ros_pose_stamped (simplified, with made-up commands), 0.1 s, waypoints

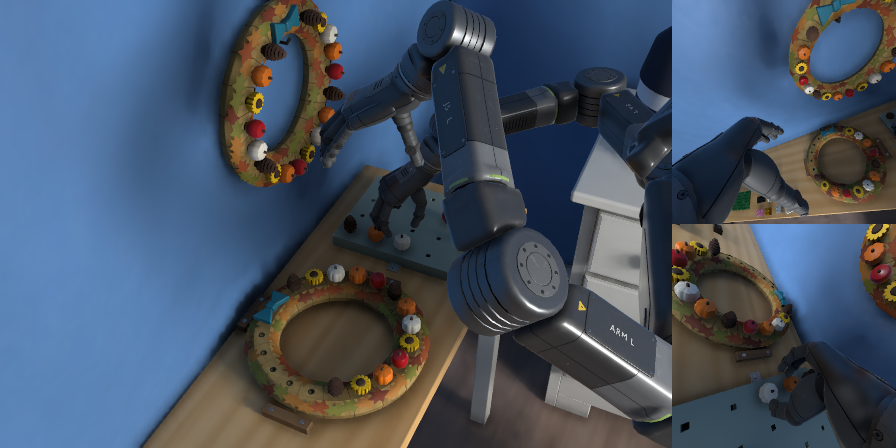R 513 -308 89, 1 0 -100, 85 52 1, 42, tips 15 18 124, 24 75 125, 6 75 125, -10 41 66, -21 39 59. L 500 -13 481, 0 0 -100, -100 0 0, 96, tips 15 12 123, 21 -106 124, 4 -106 125, -13 -107 122, -28 -104 102. Base. Camera 315 853 1139, 21 -72 -66, -97 -23 -5
right_pose: {position: {x: 0.5133, y: -0.3082, z: 0.0891}, orientation: {x: 0.490, y: 0.872, z: 0.004, w: 0.007}}
right_gripper: {position: 0.0421}
right_thumb: {thumb_x: 0.0147, thumb_y: 0.0180, thumb_z: 0.1239}
right_index: {index_x: 0.0237, index_y: 0.0749, index_z: 0.1251}
right_middle: {middle_x: 0.0063, middle_y: 0.0754, middle_z: 0.1254}
right_ring: {ring_x: -0.0096, ring_y: 0.0406, ring_z: 0.0659}
right_little: {little_x: -0.0213, little_y: 0.0390, little_z: 0.0595}
left_pose: {position: {x: 0.5001, y: -0.0135, z: 0.4813}, orientation: {x: 0.707, y: -0.707, z: -0.002, w: 0.000}}
left_gripper: {position: 0.0960}
left_thumb: {thumb_x: 0.0151, thumb_y: 0.0120, thumb_z: 0.1231}
left_index: {index_x: 0.0211, index_y: -0.1057, index_z: 0.1242}
left_middle: {middle_x: 0.0040, middle_y: -0.1062, middle_z: 0.1253}
left_ring: {ring_x: -0.0125, ring_y: -0.1069, ring_z: 0.1216}
left_little: {little_x: -0.0281, little_y: -0.1044, little_z: 0.1022}
base: {forward: 0.0000, left: 0.0000, turn_left: 0.000}

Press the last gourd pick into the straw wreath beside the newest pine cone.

right_pose: {position: {x: 0.5126, y: -0.3140, z: 0.0756}, orientation: {x: 0.494, y: 0.870, z: 0.003, w: 0.004}}
right_gripper: {position: 0.0416}
right_thumb: {thumb_x: 0.0148, thumb_y: 0.0186, thumb_z: 0.1239}
right_index: {index_x: 0.0238, index_y: 0.0747, index_z: 0.1250}
right_middle: {middle_x: 0.0062, middle_y: 0.0760, middle_z: 0.1246}
right_ring: {ring_x: -0.0097, ring_y: 0.0403, ring_z: 0.0654}
right_little: {little_x: -0.0212, little_y: 0.0389, little_z: 0.0599}
left_pose: {position: {x: 0.5002, y: -0.0133, z: 0.4813}, orientation: {x: 0.707, y: -0.707, z: -0.001, w: 0.000}}
base: {forward: 0.0001, left: -0.0008, turn_left: 0.000}
